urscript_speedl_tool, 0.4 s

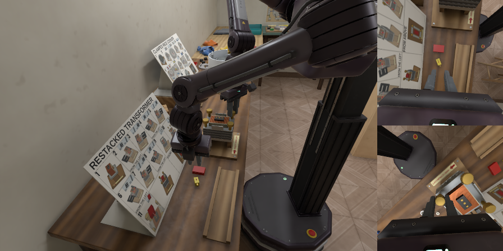R 159 474 767, 0 100 0, -79 0 -62, 24. L -8 487 497, 7 96 25, 96 0 -27, 20. Base. Camera 629, -3 57 82, 100 6 0

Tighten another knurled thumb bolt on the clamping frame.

speedl(in_tool([0.000, 0.001, 0.000, 0.00, -0.02, 2.02]), a=5) # right
rq_move(216) # right
speedl(in_tool([0.000, 0.000, 0.000, 0.00, 0.00, 0.00]), a=5) # left
rq_move(209) # left
set_base([0.000, 0.000, 0.000])
